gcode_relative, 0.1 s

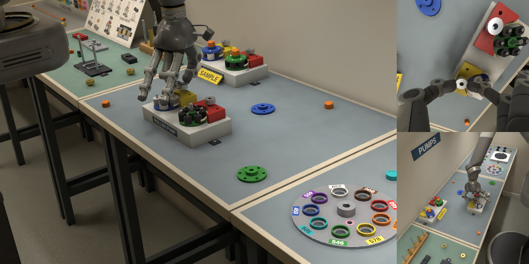R 478 70 84, 0 0 -100, -91 -43 0, 19, tips 0 -25 158, 30 120 161, 0 18 160, -30 125 156. Base. Camera -175 -1113 602, 45 78 -44, 84 -54 -10

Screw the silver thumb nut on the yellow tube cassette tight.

G91 G1 X0.0 Y0.0 Z0.0 A0.0 B0.0 C0.0 S3.7
M100 (index) 0.0 -2.6 2.1
M100 (ring) 0.0 -3.0 2.3
